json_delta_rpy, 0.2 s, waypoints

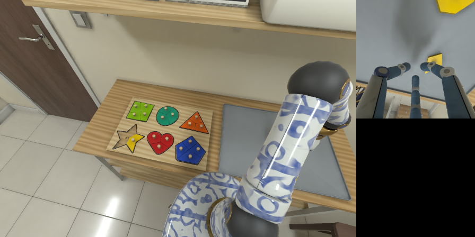R 416 -289 832, -1 1 -100, -23 -97 -1, 26, tips 0 -21 146, 18 10 146, -19 11 146. Base. Camera 11 165 1526, 56 11 -82, 20 -98 0

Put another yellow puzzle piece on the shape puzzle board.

{"arm": {"position": {"x": 5.4, "y": -43.1, "z": -4.2}, "rotation": {"roll": -0.4, "pitch": -0.6, "yaw": -1.3}, "grip": 0.19, "thumb": {"thumb_x": 0.0, "thumb_y": 0.1, "thumb_z": 0.0}, "index": {"index_x": -0.2, "index_y": 0.0, "index_z": 0.0}, "middle": {"middle_x": 0.6, "middle_y": -0.2, "middle_z": -0.1}}}
